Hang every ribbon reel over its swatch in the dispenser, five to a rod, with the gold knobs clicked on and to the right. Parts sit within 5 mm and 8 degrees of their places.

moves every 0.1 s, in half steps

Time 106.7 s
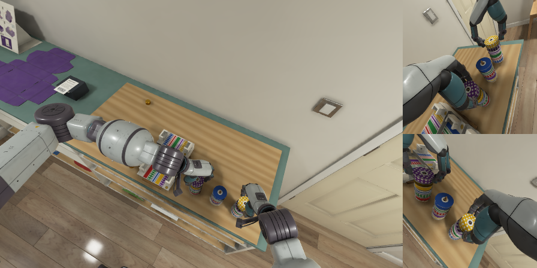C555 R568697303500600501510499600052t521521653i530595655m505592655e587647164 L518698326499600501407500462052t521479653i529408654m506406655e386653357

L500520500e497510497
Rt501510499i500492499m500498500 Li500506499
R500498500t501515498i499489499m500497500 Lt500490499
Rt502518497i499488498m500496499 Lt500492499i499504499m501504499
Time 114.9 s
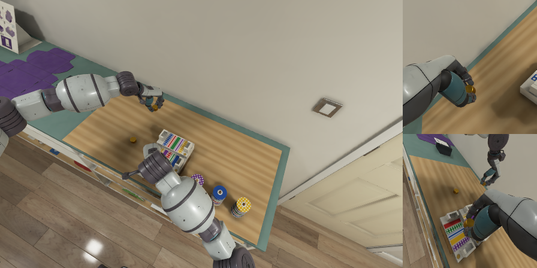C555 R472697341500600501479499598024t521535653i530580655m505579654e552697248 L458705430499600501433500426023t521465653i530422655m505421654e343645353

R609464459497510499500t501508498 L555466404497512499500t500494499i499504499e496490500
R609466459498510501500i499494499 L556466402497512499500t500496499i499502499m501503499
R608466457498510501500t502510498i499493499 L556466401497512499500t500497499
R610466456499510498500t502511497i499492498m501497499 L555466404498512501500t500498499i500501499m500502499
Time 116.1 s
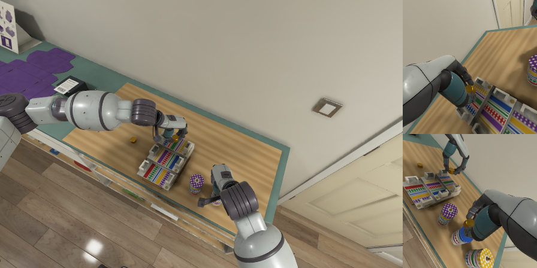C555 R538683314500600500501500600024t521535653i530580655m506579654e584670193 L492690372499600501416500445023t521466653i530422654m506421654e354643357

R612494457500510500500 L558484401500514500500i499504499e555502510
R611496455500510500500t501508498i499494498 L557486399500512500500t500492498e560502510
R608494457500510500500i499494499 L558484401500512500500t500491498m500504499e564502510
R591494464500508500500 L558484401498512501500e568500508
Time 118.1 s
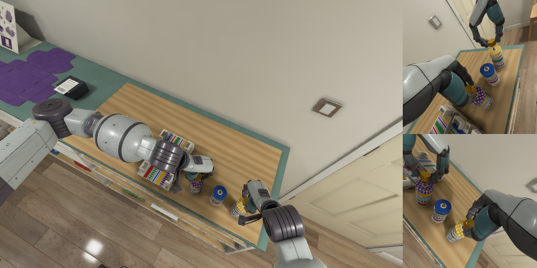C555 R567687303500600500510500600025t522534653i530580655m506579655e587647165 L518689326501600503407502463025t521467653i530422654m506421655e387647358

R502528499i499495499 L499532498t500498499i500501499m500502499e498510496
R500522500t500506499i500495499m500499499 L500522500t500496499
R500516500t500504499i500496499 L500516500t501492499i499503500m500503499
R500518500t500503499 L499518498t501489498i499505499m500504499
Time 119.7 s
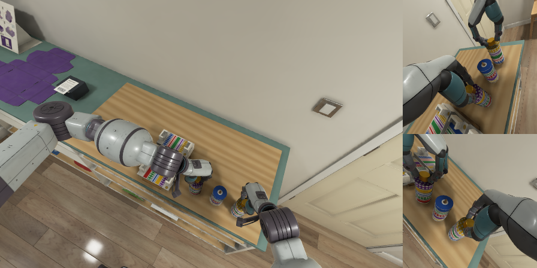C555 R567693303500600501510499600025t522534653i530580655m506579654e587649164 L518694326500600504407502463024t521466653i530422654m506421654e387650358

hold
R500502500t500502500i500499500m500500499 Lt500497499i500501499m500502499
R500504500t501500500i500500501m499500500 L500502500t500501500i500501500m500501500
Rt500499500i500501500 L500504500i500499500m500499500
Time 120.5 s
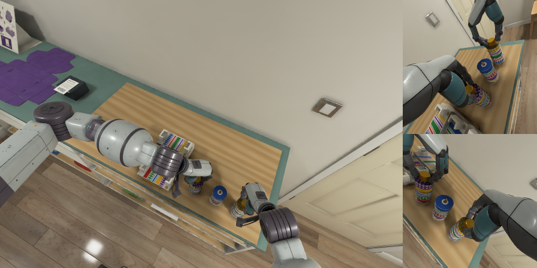C555 R567693303500600500510500600029t522532653i530582655m505581655e587649164 L518695326500600504407502463029t521468653i530420654m506419655e387650357

R500474500t500492500i500509500m500509500 L500472500t500508500i500490500m500491500
R501468506t500494500m500508500 L506464504t500506500
R503472516 L515470509498500501500t501502500
R505484531 L527484516496500502500
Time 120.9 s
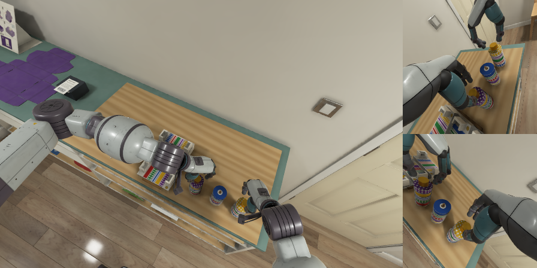C555 R568687305500600501510499600044t521525653i530590655m505590655e587650166 L520689327500600503407501463044t521475653i530410654m506410655e388647358

R509498542 L537498523495500503500e527490501
R507512539 L534512522
R505522524 L521522512497500499500
R502528508 L505528502
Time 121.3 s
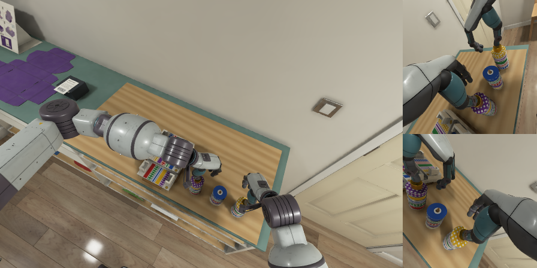C555 R569689311500600500510500600045t522525653i530591655m505590655e586658174 L525690330499600500407499463044t522475653i530410654m506410655e393647358

R498530501t500501500 L499530498
R500534500 L500534500
R503534503 L504534505500500500500
L505534506
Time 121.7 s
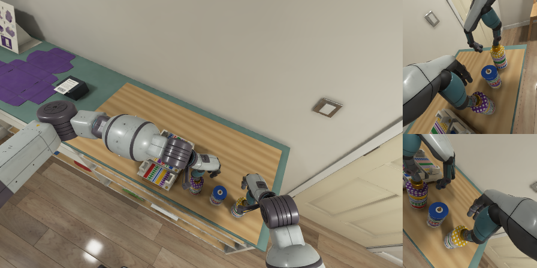C555 R568690310500600499510501600044t520526653i530591655m505590655e586659175 L525691329498600500407498463042t520473652i530410654m506410655e393648357

Lt501502501
Rt502501501
R504532505
R504528505t503499502i500502500m500503500 L503528505t502503502i500499500m500499500
R505512506t503494502i500505500m500506500 L504512505t502504502
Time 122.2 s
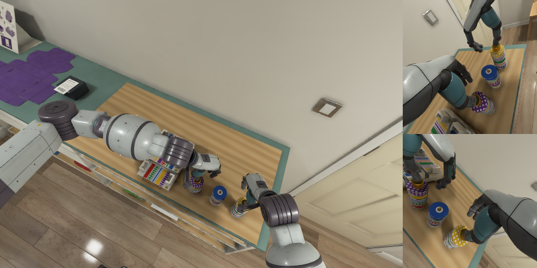C555 R568690310500600498510502600045t520526653i530591655m505590655e586659176 L525691329497600499407497463042t520472652i530410654m506410655e394648358

R505496506t503489501i500509500m500509500 L503494507t502505502
R504494505t503484500i500511500m500511500 L498478510e485486505
R501492502t502484499i500509500m500509500 L486464513504498494500t501503501
R491482500505500496500t501488499 L463464519503496497500t500499500
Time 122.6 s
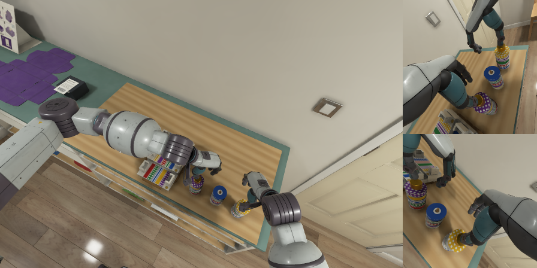C555 R569689312500600499510501600071t523510654i530602655m505602655e587659176 L524687331499600500407499463048t522478654i530409655m506409655e392645359

R480468500504498494500t499497500 L440480532502494499500t499498499
R460466510501494488500t498503500 L422500551500492500500e413494503
R439474520501492482500t498506500 L411518561500490500500e398500499
R413490527499488474500 L407528565498488501500e392506495
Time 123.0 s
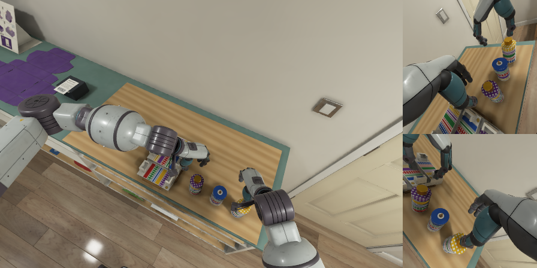C555 R562683313507600501506498600075t522509653i530604655m505604655e587660180 L510686340499600501409500458046t521476653i530409655m506409655e376644359

R397500530501486469500 L404530564498488501500e392508490
R389504531500486467500 L404528564500490500500e392504486
R389506531502486466500 L405526561500490500500e394500481
R388508530500484467500 L405528561500490500500e399500476
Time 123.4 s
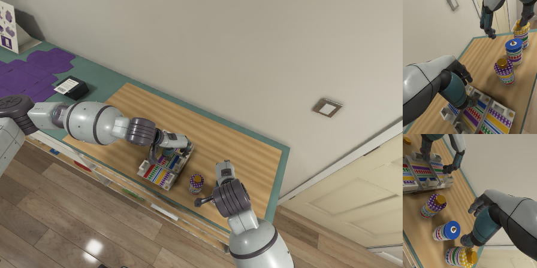C555 R542682319529596504497497600073t521511653i530604655m505604655e583671199 L491691353500600501413500451046t521476653i530409655m506409655e354645356

R390512529500484467500 L405528561498490501500e402500473
R396516528501486469500 L406530563498490501500e404498469
R406524526500488471500 L406528563500488500500e410494467
R431544518499492478500 L406528563500488500500e413492465
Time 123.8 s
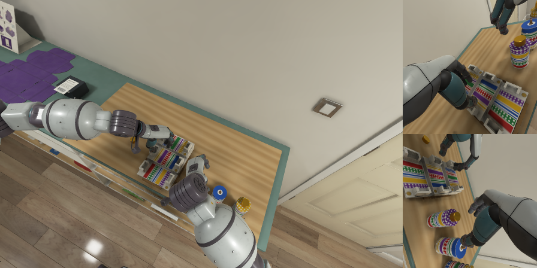C555 R523685325548587508486498599073t521511653i530604655m505604655e576680221 L472696365500600500417500445046t521476653i530409655m506409655e335644350

R457564511499494487500 L405530562501490502500e417492463
R482586504499496494500 L407536561501490502500e423494463
R494594501 L411540556500490500500e429494460
R499590498 L411548556500490500500e436498461
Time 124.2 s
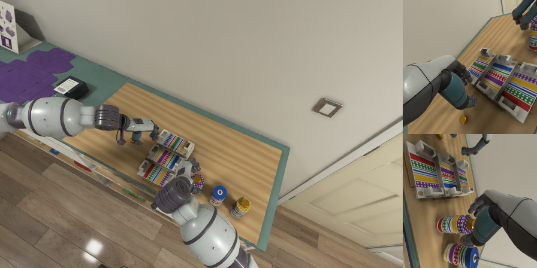C555 R517700326554584509483500599073t521511653i530604655m505604655e571687221 L453703377499600500421500439046t521476653i530409655m506409655e319643343

R500564500 L413546560500490500500e443496462
R500538500 L414558557500490500500e451500465
L421558554500490500500e457500469
L440560537
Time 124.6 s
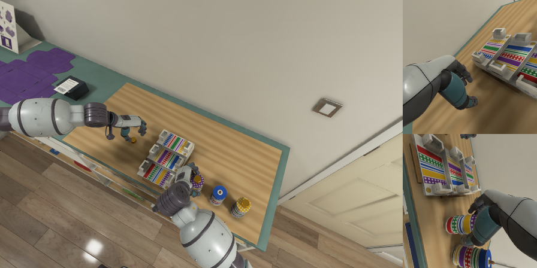C555 R517708327554584509483500599073t521511653i530604655m505604655e570689217 L438712387500600500425500434046t521476653i530409655m506409655e309642336

L464552523500496500500
R500500500 L484532509
hold
hold
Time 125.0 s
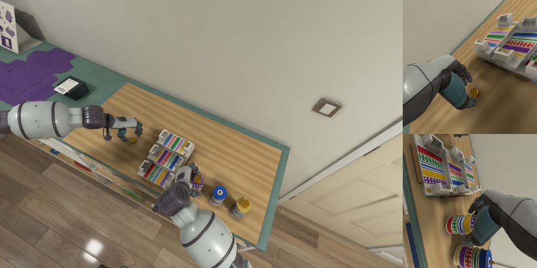C555 R517709327554584509483500599073t521511653i530604655m505604655e570689217 L431720391499600500426500433046t521476653i530409655m506409655e306644334

hold
hold
R500508500t500503500i500497500m500496500 L500522500t500496500i500503500m500504500
R500514500t500507500i500494500m500493500 L501542502t500493500i500507500m500508500
R500518500t500510500i500491500m500490500 L500548500t500490500i500510500m500507500
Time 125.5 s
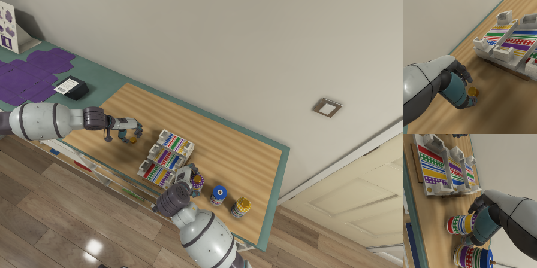C555 R517710326554584509483500599067t521514653i530602655m505601655e570690216 L431724391499600500426499433040t521473653i530412655m506413655e307645334

R500514500t500510500i500495500m500495500 L501530502t500495500i500505500m500506500
R500510500t500503500i500495500m500494500 L500514500t500496500i500505500m500505500
R499508498t500502499i500497499m500498499 Lt500500499i500501500m500501500
Rt501520497i499485498m501492498 Lt501491498i500507499m500503499
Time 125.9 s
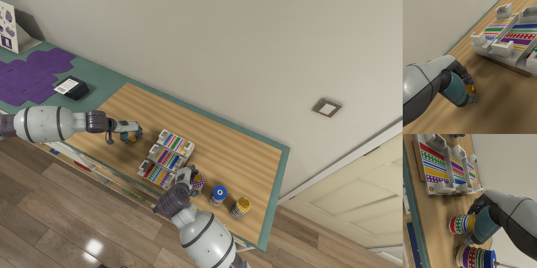C555 R517712327554584509483500599055t521519653i530595655m505594655e570690216 L431728391499600500426500433027t521467653i530419655m506419655e308647334

R500502500t503539490i499476494m501488496 L500498500t502479494i499513496m500506497
R500498500t504543488i499473493m501486496 L500484500t502476493i499516495m500508497
R500492500t504540489m500484497 L504466498t502479494
R500486500t504534492i500477495m500486497 L512446492t502481495i500514496
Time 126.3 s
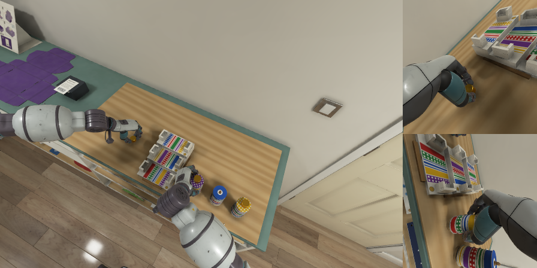C555 R517712326553584509483500599050t521522653i530593654m506593654e570690216 L431725391499600500426500433022t522463652i530421654m506420654e307646334

R500484500t503528494i500481497m500489498 L523436483501502502500t502482495i500513496e505476511
R500490500t502522496i500486498m501491498 L540434473501504502500t501484496i500511497m500506499
Rt501515498i499490499m501494499 L554444464500506500500t501486496i499510497m500505498
R502500499t501511499i499493499m501495499 L553460462498506501500t501488497i499509498m500504499
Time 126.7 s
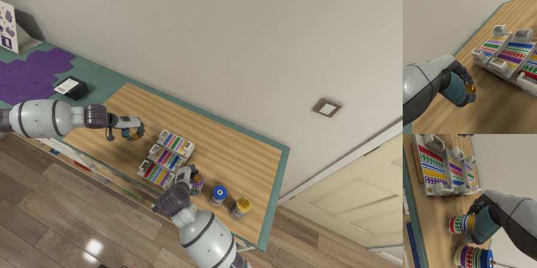C555 R517710326553584509483500599051t522521653i530593655m505593655e570690216 L437714387499600501425500434023t521464653i530421654m505420654e310643337

Rt501508499i500495499m500496499 L542472472t501490497i499507498
R500498500t500507499i500496499m500497499 L523486483500502500500t501491498m501503499
Rt500506499i500497499 Lt500492498i500506498
Rt500508499i500496499 Lm501502499
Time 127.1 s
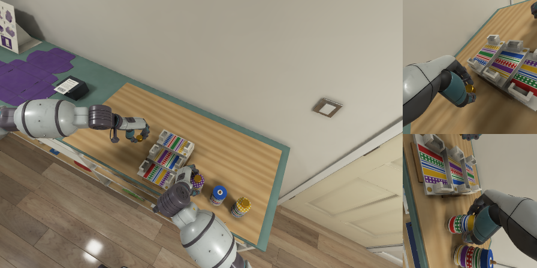C555 R517710326553584509483500599053t522520653i530593655m506593655e570690216 L444709382499600501424500436024t521465653i530421654m506420654e313643339

Rt500513498i500493499m500496499
Rt501519497i499489498m500494498 Lt501491498m500503499
Rt501521496i499488498m500493498 Lt501490498i500507499
Ri499487498m500492498 Lt501489497i500507498
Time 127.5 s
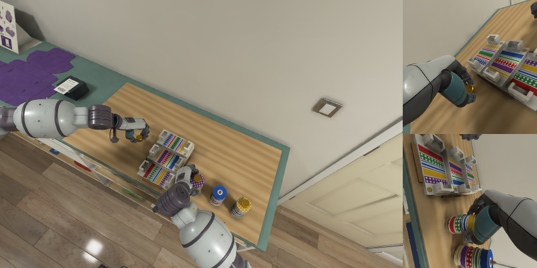C555 R517710326553584509483500599051t522521653i530593654m505593654e570690216 L444709382499600501424500436024t521464653i530420654m506420654e313643339

Rt500520497 Li500508498m500504499
Rt500518497i500488498 Lt501490498i499507498
R498486501
R498464501501500502500t500517498i500489499m501494499
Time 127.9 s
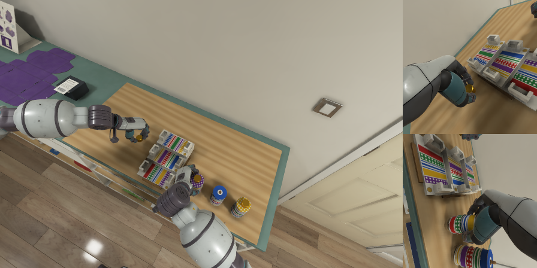C555 R517709326553584509483500599051t522521653i530593654m505593654e570690217 L444709382499600501424500436024t521464653i530421654m506420655e313643339

R493444503503502507500t500516498i500490499
R486442504504504514500 Lt501491498i500506499m500503499
R479450507506504522500t500514498i499492499 L500500500t501492498i500505499
R474466510507506530500t500512499i499493499m500495499e496504506
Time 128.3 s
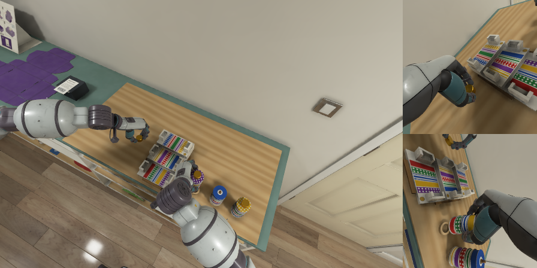C555 R514699327546588511485496599052t521521653i530593655m506593655e570689220 L444709382499600501424500436024t521465653i530421655m506420655e313643339

R468478512510506535500t500511499i499494499 Lt501493499m500502499
R466486513510508537500t500510499 Lt501495499i500503499
R466490513510508537500m500496499 Lt500496499
R468494512510508537500t500510499i500495499 Lm500501500
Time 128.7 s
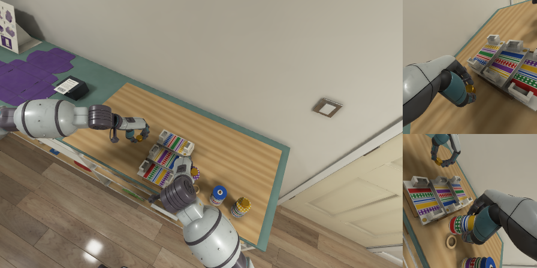C555 R507695330524596515493486599052t521520653i530593655m505593655e568692219 L444709382499600501424500436024t521465653i530420655m505420654e313643339

R468496512510506537500
R466500513511506539500 Lt500494499i500504499
R466504513511506539500t501512498i500494499 Lt501493499m501502499
R467510511510508537500 Lm501503499
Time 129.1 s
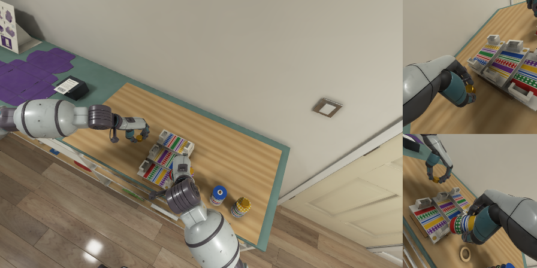C555 R499695333498598521502479598052t521520653i530593655m505593655e563699214 L444709382499600501424500436024t521465653i530420655m506420655e313643339

R467514511512508536500t501513498i500493499m500495499e471536461
R466518511512508536500t501513498
R466520511513506538500t501515498i499491499m501494499 Lt500494499m500502499
R466522511511506539500 L500500500t500495499
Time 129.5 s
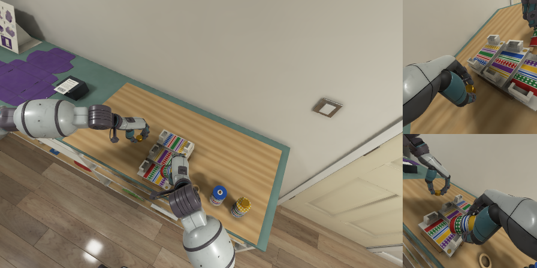C555 R491698336475592529513473595052t521521653i530593655m505593655e557706207 L444709382499600501424500436024t521465653i530420655m506420655e313643339

R466522513510508537500 Li499503499
R466522513510508537500t501514498 Lt500496499
R464524512510508537500t501513499i500493499
R464526512511508539500t500512499m500495499 Lm500501500
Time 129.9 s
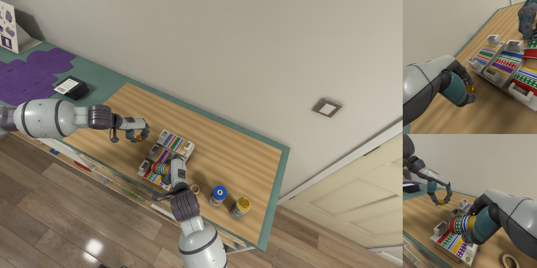C555 R483702339454581537525472593052t521521653i530593655m506593655e546715199 L444709383499600501424500436025t521466653i530420654m506420654e313643339

R463530510510508537500t500511499i500494499 Lt501494499
R466534511512508536500m500496499 Lt501493499m500502500
R469532510511506533500t501510499i500495499 Li500504499
R475528507507504525500t501509499
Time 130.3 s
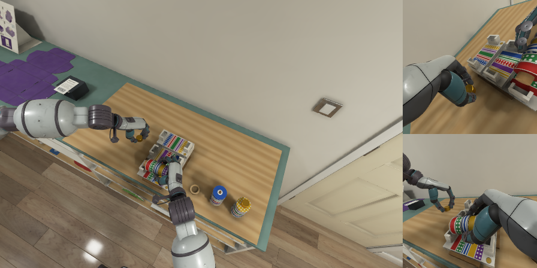C555 R475708342437564545536473589052t521520653i530593655m506593655e533723191 L444709382499600501424500436024t521465653i530420654m506420655e313643339

R485518505505504515500i500496499 Lt500495498i500504499
R495510503 Lt500496499i500503500
Rt501511499i500495500 Lm500501499
R502498499500500500500t501512498i499494499
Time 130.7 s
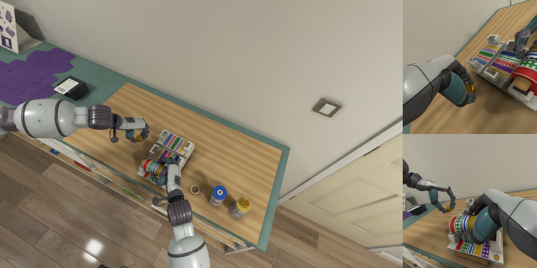C555 R473710342434558547540473588052t521520653i530593655m506593655e529726189 L444709383499600501424500436025t521465653i530420655m506420655e313643339

Rt501513498i499493499m500495498 Li500503499
Rt501511499 Lt500496499
Rt501512498
Rt501514498i500492499
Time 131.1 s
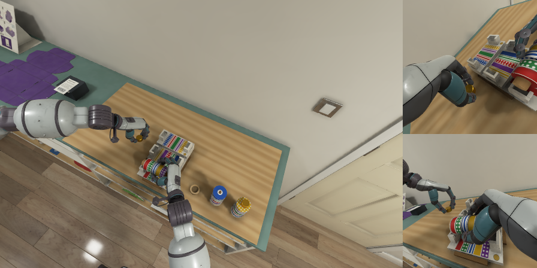C555 R473710342434558547540474588052t521520653i530593655m505593654e529726189 L444709383499600501424500436025t521465653i530420655m506420654e313643339

Rt501516498m501495499 Lt500495499m500502500
R500506500t501517498i500491499m501494499 Lt501493499i500504499
R497516499
R497524499t501515498
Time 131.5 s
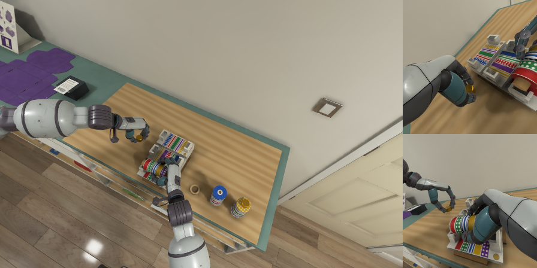C555 R473710342434558547540474588052t521521653i530593655m506593655e529726189 L444709383499600501424500436024t521465653i530420655m506420655e313643339

R497524499t501513498i500492499 Lt500495499i500503499
R498518501t501512499i500493499m500494499 Lt500496499
R496512502t501511499m500495499
R496510502502500504500t501510499i499494499 Lt500497499i499502499
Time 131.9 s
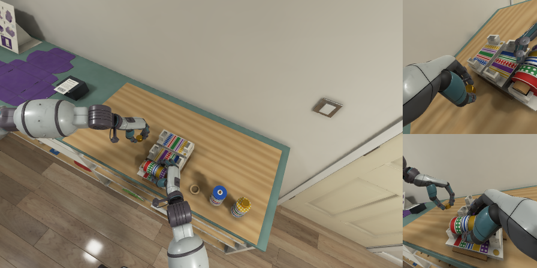C555 R473715342434558547540474588052t521521653i530593655m506593655e528726187 L444709382499600501424500436025t521465653i530420655m506420655e313643339

R498512501503500507500 Lm500501499
R502514499504500509500t501510499i500495499m500496499 Lt500496499
R504514498505500511500 Lt501494499i500503500
R504512498504500509500 Lt501491498i500505499m500503499
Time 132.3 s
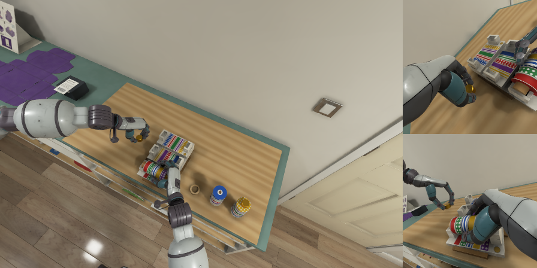C555 R473717343431553549541474587052t521520653i530593655m505593655e528726185 L444709383499600501424500436025t521465653i530420654m506420654e313643339

R502508499503500505500t501511498 Lt501490497i500507498
Lt501491498i500506498
R500500500t502512498i499494499m500495499 Lt500492498
Rt502514498i499492499m500494499 Lt500491498i500506499
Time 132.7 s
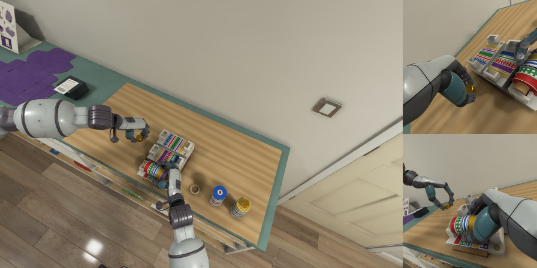C555 R473718342429551549542474587052t521521653i530593655m505593655e528726184 L444709383499600501424500436024t521464653i530420654m505420654e313643339

Rt501513499i500493499m500495499
R500502500t500505500i500497500m500498500 Lm501504499
Rt499500500i501500500m500501500 Lt501491498
Rt500499500i500501500
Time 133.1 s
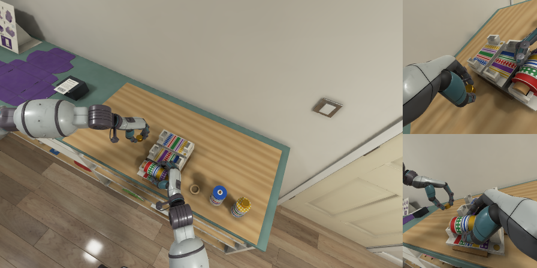C555 R473718342429551549542474587053t522520653i530593655m505593655e528726184 L444709383499600501424500436024t521464653i530421655m506420654e313643339

Ri500501500m500501500 Lt501492498i499505498m500503499
R500498500t500499500i500501500m500501500 Lt501493499i499504499
R500494500t500497500i500503500m500503500
R500480500t500494500i500507500m501508500
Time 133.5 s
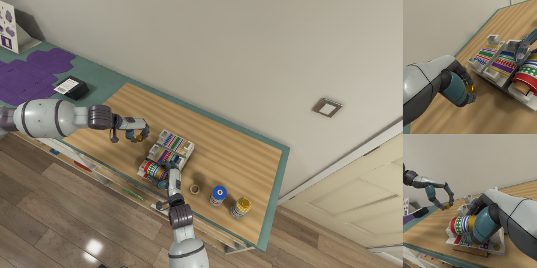C555 R473718342429551549542474587057t521518653i530595655m505595655e528726184 L444709383499600501424500436024t521465653i530420655m506420655e313643339

R502460499t500492500i500510500m501510500
R502430499t500495500 Lt500495499i500504499m500502500
R504408498499500498500e518494529 Lt500496499i500503499
R516406492499498494500
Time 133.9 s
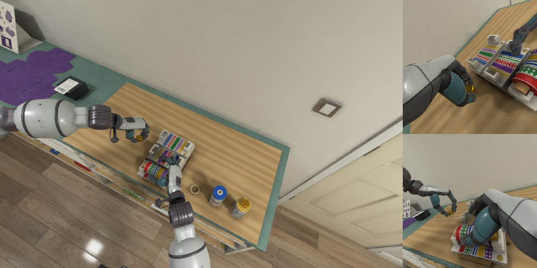C555 R473706342429551549542474587073t521511653i530605655m506605655e529725188 L444709382499600501424500436024t521465653i530420655m506420655e313643339

R534420482496498486500i499500500 L502498499t500496499m500501499
R563442469492496477500 L515492489500502500500
R584456459490496469500 L534480478500504500500
R601468451490494463500 L555468461500506500500
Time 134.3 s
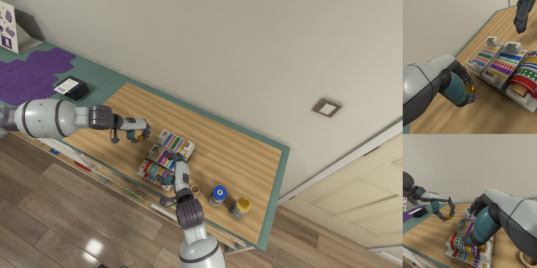C555 R484693337437563545536472589073t521511653i530605655m506605655e545716189 L447708381499600501423500437025t521465653i530420654m505420655e315644340

R604474448488494464500 L571460449500506500500t500494499m500502500e550498532
R604474448487494462500 L583458442500508500500i500504499e563498537
R603476450487494462500 L587462440500508500500t501493498e570502538
R601478451487494462500 L589468439500508500500m501503499e576508535
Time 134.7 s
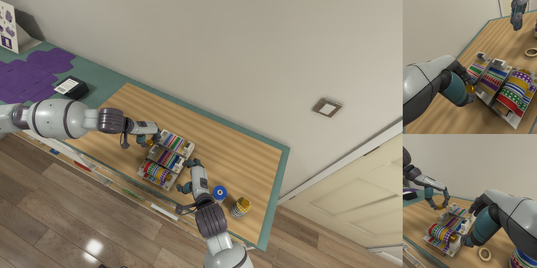C555 R503690327452579539527471592073t521511653i530605655m506605655e567695182 L460701371499600501420500440024t521465653i530420654m505420655e326644347

R603484450487496462500 L589474439499508498500t500495499m501502499e582510535
R602486449487496462500 L590476437499510498500e586510533
R601492447487494462500 L589478435500510500500t500494499m500503499e589510531
R602492449486494460500 L590476437500510500500e594506527
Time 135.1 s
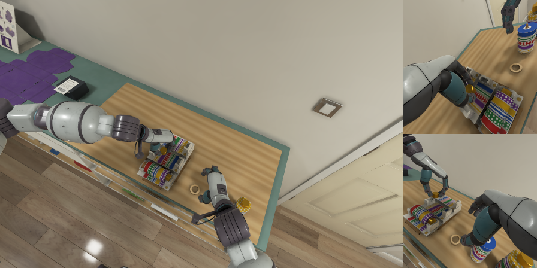C555 R527687315477593529515474595073t521511653i530605655m506605655e580671171 L480695357500600501416500445024t521465653i530420654m506420655e343646353

R602494449486494460500 L590476437499508498500m500502499e597504524
R600494449487494462500 L590478437499508498500e598504521
R600494449487496462500 L590478437499508498500e601502517
R596494451488496464500 L587476440502508499500t501494499
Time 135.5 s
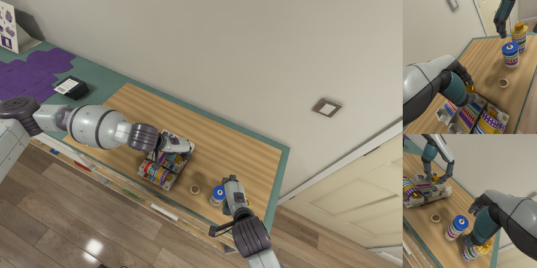C555 R548686305502598520505480598073t521511653i530605655m506605655e586645160 L499690345501600500413501450024t521465653i530420654m506420655e363647358

R591496454489496466500 L581480443502508499500
R589498454489496466500e504324476 L580484443499508498500
R589498454489496466500e495322485 L580484445499508498500
R589508454489494466500e488354488 L582486444499508498500
